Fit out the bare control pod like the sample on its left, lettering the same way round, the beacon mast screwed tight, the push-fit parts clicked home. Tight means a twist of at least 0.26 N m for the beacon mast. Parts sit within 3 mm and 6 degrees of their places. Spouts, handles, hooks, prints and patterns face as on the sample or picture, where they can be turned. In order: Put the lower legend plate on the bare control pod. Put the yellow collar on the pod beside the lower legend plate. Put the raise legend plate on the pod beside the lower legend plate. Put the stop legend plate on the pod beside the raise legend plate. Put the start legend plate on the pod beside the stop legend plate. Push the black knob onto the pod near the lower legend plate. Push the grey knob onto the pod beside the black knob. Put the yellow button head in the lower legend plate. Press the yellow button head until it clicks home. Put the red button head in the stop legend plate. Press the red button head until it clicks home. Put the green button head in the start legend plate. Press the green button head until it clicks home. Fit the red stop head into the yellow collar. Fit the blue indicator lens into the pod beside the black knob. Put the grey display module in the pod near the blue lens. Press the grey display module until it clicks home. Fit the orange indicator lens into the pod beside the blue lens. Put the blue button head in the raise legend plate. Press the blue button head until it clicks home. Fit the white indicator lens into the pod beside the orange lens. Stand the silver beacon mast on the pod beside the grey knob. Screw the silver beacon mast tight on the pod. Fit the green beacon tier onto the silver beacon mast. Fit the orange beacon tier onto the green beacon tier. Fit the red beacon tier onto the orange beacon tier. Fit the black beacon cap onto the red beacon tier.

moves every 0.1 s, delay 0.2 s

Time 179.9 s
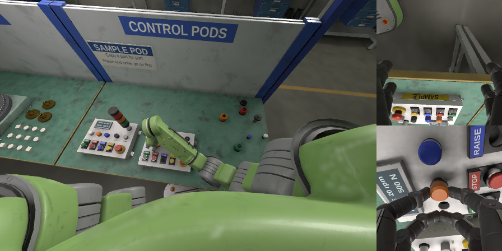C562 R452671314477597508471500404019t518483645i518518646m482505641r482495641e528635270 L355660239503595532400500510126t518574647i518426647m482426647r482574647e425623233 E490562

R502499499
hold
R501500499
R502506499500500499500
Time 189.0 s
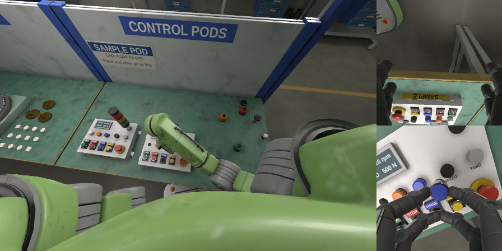C562 R473658301501600500585499448021t519483646i518519646m482506642r482496641e536621264 L355660239503595532400500510126t518574647i518426647m482426647r482574647e425623233 E490562

R484521476
R494519489
R499510497
R501503500500499501500t499521490i500468485m500483491r500516491
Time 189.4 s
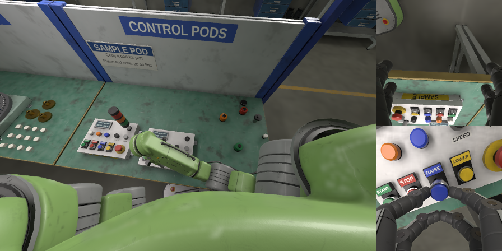C562 R464665288501600500588499453021t519483646i518519646m482506642r482496641e532625263 L355660239503595532400500510126t518574647i518426647m482426647r482574647e425623233 E490562

Rt499515494i500477491m500492496r500507497
Rt500512495i501481493m500495498r500504498
R500502499i501480493
R500507499
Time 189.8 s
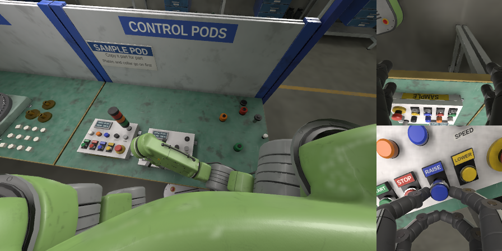C562 R463667287500600500589500454021t518482646i518520646m482506642r482495642e533627262 L355660239503595532400500510126t518574647i518426647m482426647r482574647e425623233 E490562

R501510499t500514495i501479492m500493497r500506497
R502510500
R501508500
R501507500
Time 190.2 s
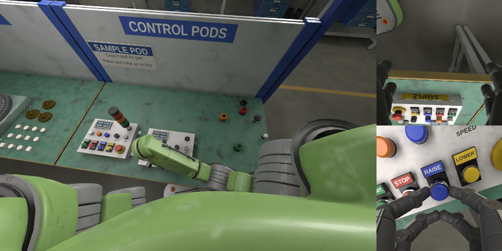C562 R463670287500600500589500454022t519482646i518519646m482506642r482494642e533628262 L355660239503595532400500510126t518574647i518426647m482426647r482574647e425623233 E490562

R501507499
R501508499t500517493i501475490m500490495r500510495
R502508499t500520492i501472488m500486493r500514493
Rt500522490i501468485m500483490r500517491
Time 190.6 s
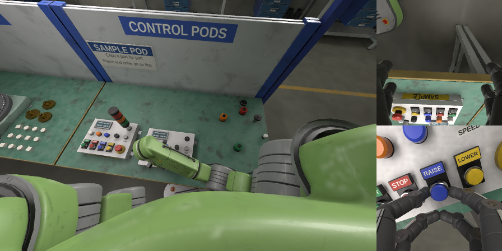C562 R463672287500600500589500454022t519482646i518519646m482506642r482494642e533630262 L355660239503595532400500510126t518574647i518426647m482426647r482574647e425623233 E490562

R502503500t500524489i501465482m500480488r500520489
Rt500526487i501462479m500477486r500522486
Rt500527486i501461478m500476485r500523485
R502501500t500514495i500479492m500487494r500512494
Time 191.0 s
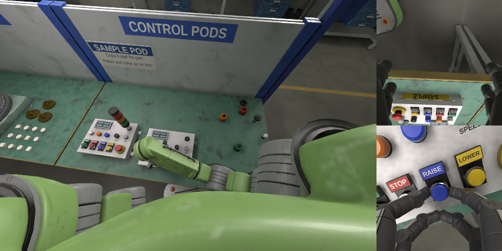C562 R463673287500600500589500454021t519482646i518519646m482506642r482496642e533630262 L355660239503595532400500510126t518574647i518426647m482426647r482574647e425623233 E490562

R501499500t500500501i500500501m500500501r500500501
Rt500499500i500501500m500501500r500499500
R501500499t500499500i500501500m500501500r500499500
Rt500498499i500501499m500501499r500498499
Rt500498500i500502500m500502500r500498500
R501496500t500497500i500503500m500503500r500497500
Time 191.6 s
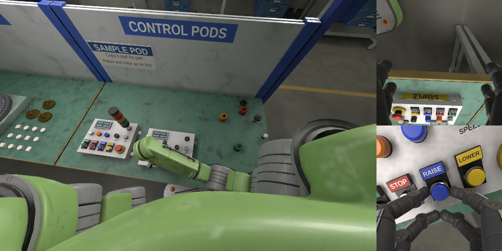C562 R463673287500600500589500454026t519480647i518522647m482508643r482493642e533630262 L355660239503595532400500510126t518574647i518426647m482426647r482574647e425623233 E490562

R501492500t500498500i500502500m500506501r500495501
R502488501t500499500i500499500m500509502r500490503
R503486501i500499500m500510503r500489503
R503488501m500508502r500491503
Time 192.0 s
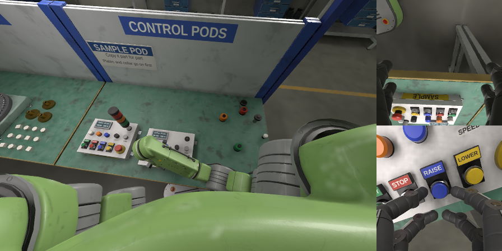C562 R463671287500600500589500454031t519477646i518524646m482512643r482489643e533629262 L355660239503595532400500510126t518574647i518426647m482426647r482574647e425623233 E490562

R502494500r500494501
Rm500503501r500496501
hold
hold
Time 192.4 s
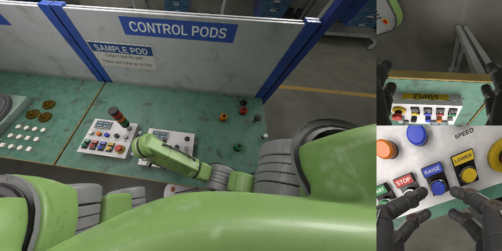C562 R464667287500600500589500454030t519477646i518523646m482522646r482478646e533627262 L355660239503595532400500510126t518574647i518426647m482426647r482574647e425623233 E490562

R500500500t500505500i500496500m500496500r500504500
R500501500
Rt500505500i500495500m500495500r500504500
R501501500t500505500i500495500m500496500r500504500
Rt500504500i500495500m500496500r500504500
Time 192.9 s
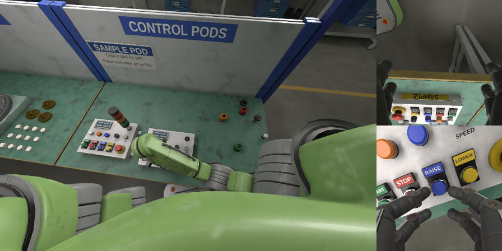C562 R463668287500600500589500454022t519481646i518520646m482519646r482481646e533627262 L355660239503595532400500510126t518574647i518426647m482426647r482574647e425623233 E490562

R501499500501501500500t500504500i500495500m500495500r500504500
Rt500504500i500495500m500495500r500504500
R501501499t500504500i500495500m500495500r500504500
R502507499t500504500i500495500m500495500r500504500
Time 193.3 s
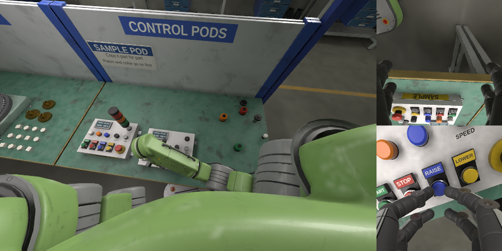C562 R463668288500600500588500453011t519487646i518514646m482514646r482485646e533628262 L355660239503595532400500510126t518574647i518426647m482426647r482574647e425623233 E490562

R502512500t500504500i500495500m500495500r500504500
R503515500499500499500t500504500i500496500m500495500r500504500
R504519500t500499500m500495500r500504500
R505518500i500497501r500505500
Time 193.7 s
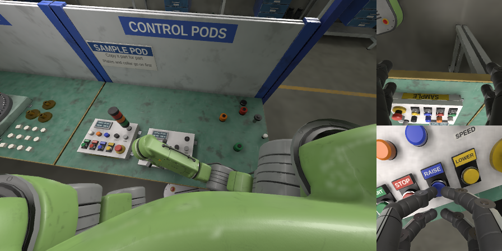C562 R463670288500600501588501453002t519490647i518509646m482508647r482489646e533629262 L355660239503595532400500510126t518574647i518426647m482426647r482574647e425623234 E490562

R506520499498499498500i500498501r500505500
R505520499498499498500
Rt500499500i500499502
R505519500
